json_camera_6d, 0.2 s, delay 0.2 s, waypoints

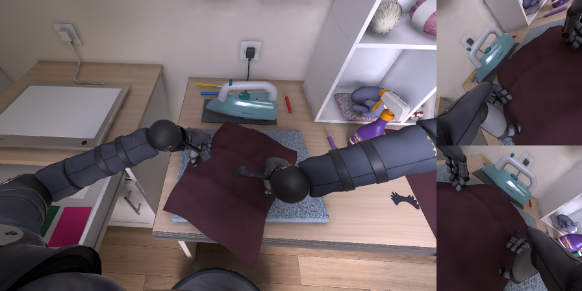R 148 113 619, 0 62 78, 23 -76 61, 40, tips 15 19 125, 21 75 125, 4 74 125, -12 75 121, -28 77 109. L -56 34 681, 0 62 79, -52 67 -53, 54, tips 15 -13 125, 21 -82 126, 4 -81 125, -13 -81 122, -27 -84 109. Base. Head 15 52. Camera 1335, 0 -62 -79
{"right": {"position": [0.148, 0.113, 0.619], "rotation": [-0.973, -0.179, 0.145, 0.231, -0.761, 0.606], "gripper": 0.040, "thumb": [0.015, 0.019, 0.125], "index": [0.021, 0.075, 0.125], "middle": [0.004, 0.074, 0.125], "ring": [-0.012, 0.075, 0.121], "little": [-0.028, 0.077, 0.109]}, "left": {"position": [-0.056, 0.034, 0.681], "rotation": [0.853, 0.412, -0.322, -0.523, 0.670, -0.527], "gripper": 0.054, "thumb": [0.015, -0.013, 0.125], "index": [0.021, -0.082, 0.126], "middle": [0.004, -0.081, 0.125], "ring": [-0.013, -0.081, 0.122], "little": [-0.027, -0.084, 0.109]}, "base": [0.000, 0.000, 0.000], "head": [0.260, 0.909]}

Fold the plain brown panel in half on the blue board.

{"right": {"position": [0.153, 0.089, 0.644], "rotation": [-0.999, -0.037, 0.030, 0.048, -0.779, 0.625], "gripper": 0.044, "thumb": [0.015, 0.020, 0.125], "index": [0.021, 0.078, 0.126], "middle": [0.004, 0.077, 0.126], "ring": [-0.012, 0.074, 0.121], "little": [-0.028, 0.077, 0.109]}, "left": {"position": [-0.070, 0.041, 0.677], "rotation": [0.937, 0.273, -0.217, -0.349, 0.730, -0.587], "gripper": 0.053, "thumb": [0.015, -0.012, 0.125], "index": [0.022, -0.080, 0.125], "middle": [0.003, -0.080, 0.125], "ring": [-0.013, -0.081, 0.122], "little": [-0.027, -0.084, 0.109]}, "base": [0.000, 0.000, 0.001], "head": [0.264, 0.909]}
